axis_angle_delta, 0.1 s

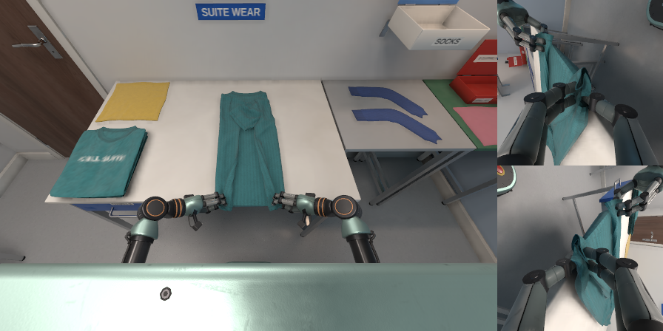R 375 -106 811, 30 76 -57, 22 53 82, 5, tips 0 -9 143, 12 11 145, -12 15 146. L 373 99 813, 31 -76 -57, -22 52 -82, 3, tips 0 9 143, 12 -10 145, -12 -12 146. Base. Head 0 58. Camera 120 0 1480, 53 0 -85, 0 -100 0

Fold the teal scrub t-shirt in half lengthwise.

right position: 0.0 0.0 0.0; gripper: 0.0; thumb: 0.0 1.1 -0.5; index: 0.0 -1.0 -0.3; middle: 0.0 -1.4 -0.5
left position: -0.1 0.1 0.0; gripper: 0.0; thumb: 0.0 -1.1 -0.5; index: 0.0 0.8 -0.3; middle: 0.0 1.2 -0.5
base: 0.0 0.0 0.0
